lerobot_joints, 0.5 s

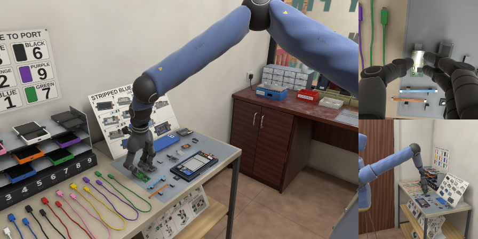R joints 119 -2 -128 90 -51 19 -99, 814 149 45, 17 0 -99, 19 -98 3, 17, tips 0 -20 176, 15 19 178, -15 19 178. Torso joints 569. Base. Camera 84 557 636, 69 -58 -42, -65 -76 -1
{"j1.pos": 119.4, "j2.pos": -1.9, "j3.pos": -128.3, "j4.pos": 90.5, "j5.pos": -51.0, "j6.pos": 19.2, "j7.pos": -98.9, "grip.pos": 11, "thumb_x.pos": 0.0, "thumb_y.pos": -20.3, "thumb_z.pos": 176.4, "index_x.pos": 15.2, "index_y.pos": 18.9, "index_z.pos": 177.7, "middle_x.pos": -15.2, "middle_y.pos": 19.0, "middle_z.pos": 178.3, "t1.pos": 569.2, "forward.pos": 0.0, "left.pos": 0.0, "turn_left.pos": 0.0}

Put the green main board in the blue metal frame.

{"j1.pos": 119.1, "j2.pos": -1.8, "j3.pos": -128.0, "j4.pos": 90.6, "j5.pos": -51.2, "j6.pos": 18.7, "j7.pos": -98.8, "grip.pos": 11, "thumb_x.pos": 0.0, "thumb_y.pos": -19.9, "thumb_z.pos": 175.8, "index_x.pos": 15.2, "index_y.pos": 19.0, "index_z.pos": 177.7, "middle_x.pos": -15.2, "middle_y.pos": 19.3, "middle_z.pos": 178.0, "t1.pos": 570.0, "forward.pos": 0.0, "left.pos": 0.0, "turn_left.pos": 0.0}
